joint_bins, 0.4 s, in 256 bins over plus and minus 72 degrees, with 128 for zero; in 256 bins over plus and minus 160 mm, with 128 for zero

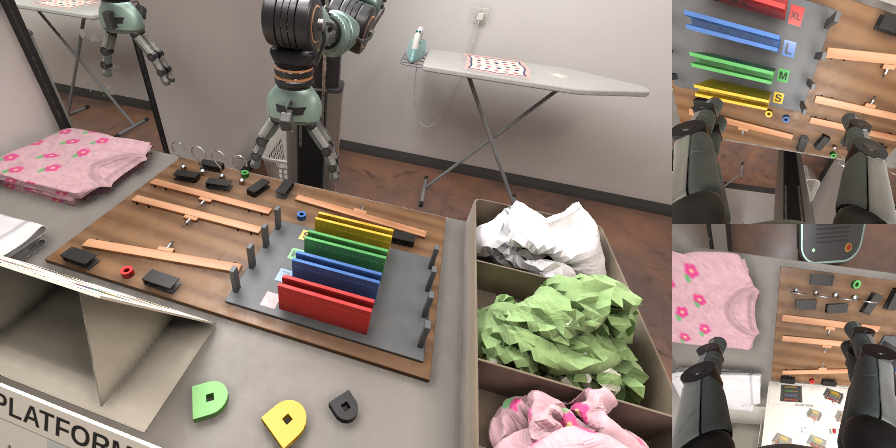R joints -37 135 128 96 -34 -38, 374 -342 1105, 1 0 -100, 1 100 0, 126, tips 0 -75 146, 12 74 147, -12 74 147. L joints 44 -17 60 -13 -105 99, 616 85 1057, 0 0 -100, 0 -100 0, 126, tips 0 75 145, 12 -74 147, -12 -74 147. Torso joints 887. Base. Camera 1167 207 1397, -76 -5 -64, -12 99 6

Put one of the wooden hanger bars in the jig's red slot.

132 116 127 122 121 128 255 128 128 128 128 128 128 128 128 128 128 128 128 128 128 128 255 128 128 128 128 128 128 128 128 128 128 128 128 128
